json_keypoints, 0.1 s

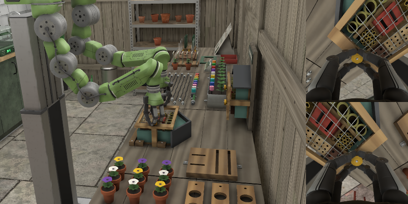R 495 -118 126, 0 0 -100, 73 -68 0, 0, tips 19 -8 146, 18 8 146, -18 7 146, -18 -8 146. L 491 121 129, 0 0 -100, -71 -71 0, 0, tips 19 8 145, 18 -8 146, -18 -7 145, -18 8 145. Base. Camera 788 -1544 771, -19 92 -35, 98 19 -3
{"right": {"points": [495.3, -118.3, 246.2, 487.5, -111.5, 126.2, 502.2, -125.1, 126.2], "thumb": [19.2, -7.6, 145.8], "index": [18.4, 8.0, 145.6], "middle": [-18.4, 6.9, 146.0], "ring": [-18.4, -7.8, 146.2]}, "left": {"points": [490.4, 120.3, 248.5, 483.6, 113.4, 128.5, 497.9, 127.8, 128.6], "thumb": [18.9, 8.4, 145.4], "index": [18.4, -7.9, 146.3], "middle": [-18.4, -7.3, 145.3], "ring": [-18.4, 8.0, 145.5]}, "base": [0.0, 0.0, 0.000]}

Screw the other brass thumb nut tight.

{"right": {"points": [495.5, -118.0, 246.6, 481.2, -105.2, 126.6, 508.9, -130.8, 126.5], "thumb": [18.1, -17.5, 146.8], "index": [18.4, 17.2, 146.5], "middle": [-18.4, 17.1, 147.0], "ring": [-18.4, -17.3, 147.1]}, "left": {"points": [489.9, 120.3, 249.2, 477.0, 107.4, 129.1, 503.3, 133.9, 129.3], "thumb": [18.4, 17.2, 146.5], "index": [18.4, -17.1, 146.3], "middle": [-18.4, -17.5, 146.3], "ring": [-18.4, 17.1, 146.5]}, "base": [-0.2, -0.2, 0.000]}
